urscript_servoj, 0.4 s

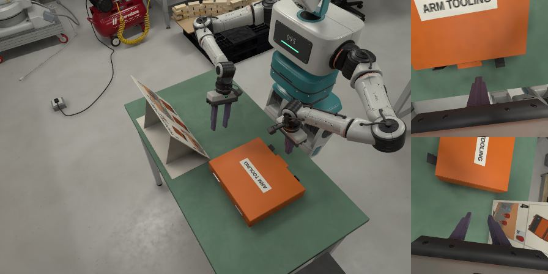R joints 81 26 -90 106 -112 75 -8, 472 -19 110, 26 19 -95, 97 -3 26, 50. L joints 89 60 -110 133 83 -78 71, 282 228 69, -13 1 -99, -3 -100 0, 0. Torso joints 390. Base. Camera 922 721 1087, -29 -57 -77, -86 51 -5
servoj([1.4123, 0.4537, -1.5778, 1.8461, -1.9594, 1.3056, -0.1319]) # right
rq_move(155) # right
servoj([1.5614, 1.0499, -1.9183, 2.3223, 1.4427, -1.3576, 1.2464]) # left
rq_move(255) # left
set_torso([0.390])
set_base([0.000, 0.000, 0.0000])

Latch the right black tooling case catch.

servoj([1.4136, 0.4526, -1.5770, 1.8467, -1.9582, 1.3071, -0.1311]) # right
servoj([1.5080, 0.7686, -1.9011, 2.1990, 1.5097, -1.3248, 1.3914]) # left
set_base([0.000, 0.000, 0.0002])
